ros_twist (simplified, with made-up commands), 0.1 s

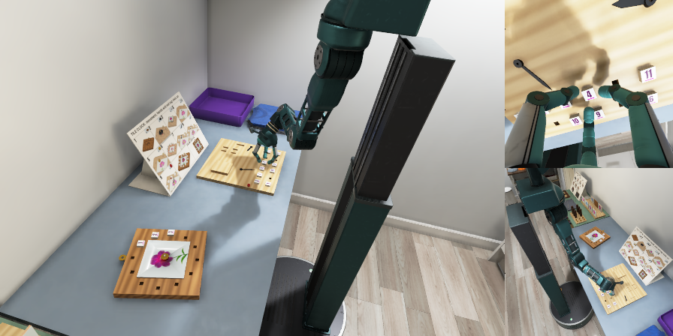R 267 -321 45, 1 1 -100, -80 -59 -1, 36, tips 0 -26 152, 23 13 153, -23 13 153. Base. Camera 148 841 857, 12 -79 -60, -97 -21 9

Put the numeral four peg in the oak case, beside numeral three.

twist: {linear: {x: -0.001, y: -0.002, z: -0.042}, angular: {x: 0.00, y: 0.00, z: 0.00}}
gripper: {position: 0.036}
thumb: {thumb_x: 0.000, thumb_y: 0.000, thumb_z: 0.000}
index: {index_x: 0.000, index_y: 0.000, index_z: 0.000}
middle: {middle_x: 0.000, middle_y: 0.000, middle_z: 0.000}
cmd_vel: {linear: {x: 0.000, y: 0.000}, angular: {z: 0.00}}
